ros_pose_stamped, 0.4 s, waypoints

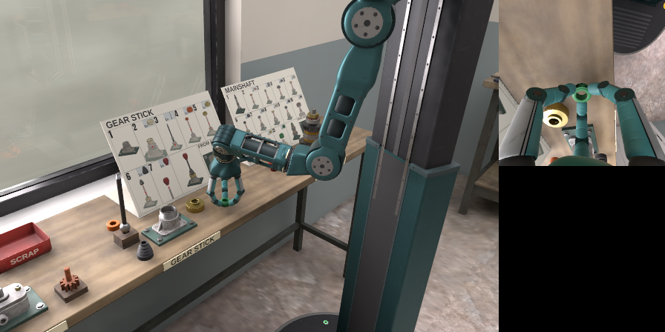R 290 -290 36, 0 0 -100, 34 94 0, 23, tips 0 -20 151, 17 10 152, -18 10 152. Base. Camera 720 752 739, -39 -80 -46, -90 43 2
pose: {position: {x: 0.2899, y: -0.2896, z: 0.0358}, orientation: {x: 0.171, y: 0.985, z: 0.000, w: 0.000}}
gripper: {position: 0.0233}
thumb: {thumb_x: 0.0000, thumb_y: -0.0196, thumb_z: 0.1513}
index: {index_x: 0.0170, index_y: 0.0098, index_z: 0.1516}
middle: {middle_x: -0.0178, middle_y: 0.0103, middle_z: 0.1516}
base: {forward: 0.0000, left: 0.0000, turn_left: 0.000}

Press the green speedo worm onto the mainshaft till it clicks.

pose: {position: {x: 0.1568, y: -0.3544, z: 0.1058}, orientation: {x: 0.370, y: 0.929, z: -0.001, w: -0.001}}
gripper: {position: 0.0086}
thumb: {thumb_x: 0.0000, thumb_y: 0.0062, thumb_z: 0.1361}
index: {index_x: -0.0158, index_y: -0.0091, index_z: 0.1258}
middle: {middle_x: 0.0155, middle_y: -0.0093, middle_z: 0.1262}
base: {forward: -0.0001, left: 0.0000, turn_left: 0.000}
